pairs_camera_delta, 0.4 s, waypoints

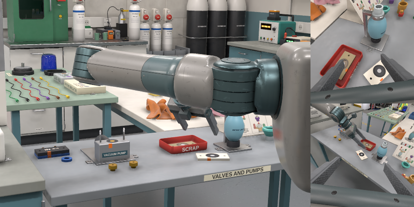R 469 -40 1580, -75 40 53, 53 -14 84, 128. L 157 87 1806, 34 56 75, 87 12 -48, 107. Base. Camera 568, 2 -98 -22

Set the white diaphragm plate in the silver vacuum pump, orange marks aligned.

R: position x=+0 y=+0 z=+0 rotation rx=-0.1 ry=+0.0 rz=+0.0 | L: position x=+42 y=+9 z=-63 rotation rx=+1.5 ry=-28.8 rz=-6.7 grip=+21 | base forward=+0 left=+0 turn_left=+0.0
